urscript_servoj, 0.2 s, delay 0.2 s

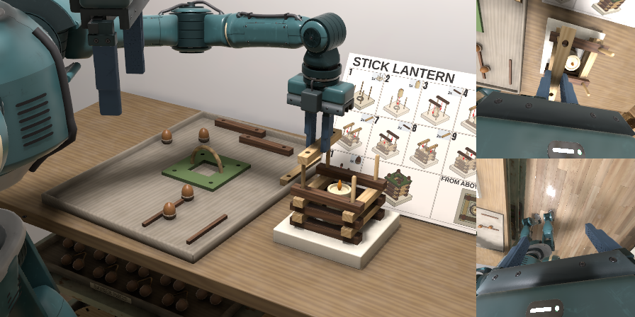R joints 158 55 -114 102 -45 115 -130, 312 -279 507, 0 0 -100, 0 -100 0, 110. L joints 76 44 -69 83 78 -100 98, 531 272 186, -1 1 -100, 89 -47 -1, 19. Torso joints 443. Base. Camera 500 -1050 799, -8 89 -44, 100 8 -1
servoj([2.7644, 0.9572, -1.9830, 1.7854, -0.7868, 2.0069, -2.2771]) # right
rq_move(0) # right
servoj([1.3275, 0.7638, -1.2064, 1.4443, 1.3690, -1.7483, 1.7181]) # left
rq_move(212) # left
set_torso([0.443])
set_base([0.000, 0.000, 0.0000])

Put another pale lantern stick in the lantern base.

servoj([1.3021, 0.7855, -1.2064, 1.4751, 1.3658, -1.7336, 1.7263]) # left
rq_move(255) # left
